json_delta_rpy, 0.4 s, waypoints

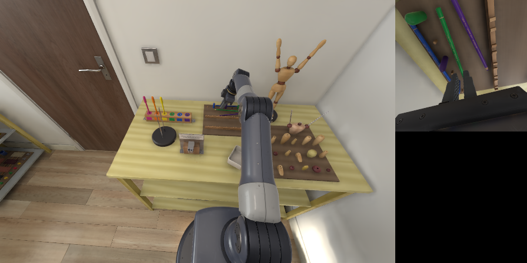R 756 54 49, 10 30 -95, -99 3 -10, 12. Base. Head 4 50. Camera 19 159 662, 64 4 -77, 7 -100 0

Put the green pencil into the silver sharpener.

{"arm": {"position": {"x": 1.9, "y": -0.8, "z": -29.4}}, "base": {"forward": 0.0, "left": 0.1, "turn_left": 0.0}, "head": {"pan": 0.0, "tilt": -0.1}}
